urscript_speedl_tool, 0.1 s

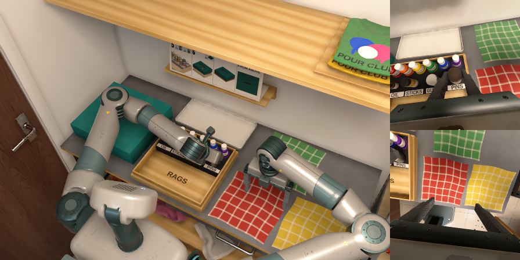R 162 1209 700, 0 100 0, 86 0 -51, 128. L -7 1306 953, 29 82 49, 86 0 -51, 43. Base. Camera 1404, -5 77 64, 100 7 0

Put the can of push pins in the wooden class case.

speedl(in_tool([0.000, 0.000, 0.000, 0.00, 0.00, 0.00]), a=5) # right
rq_move(0) # right
speedl(in_tool([-0.014, -0.001, 0.021, 0.00, 0.00, 0.00]), a=5) # left
rq_move(173) # left
set_base([0.000, 0.000, 0.00])
